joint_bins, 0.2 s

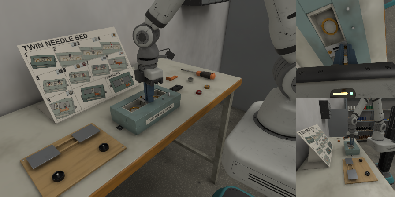R joints -22 20 122 0 38 130, 458 162 873, 0 0 -100, -95 30 0, 8. Torso joints 436. Base. Camera 38 640 1229, 58 -65 -49, -76 -65 -4

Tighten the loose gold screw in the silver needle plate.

128 128 129 127 126 216 11 128 128 128 128
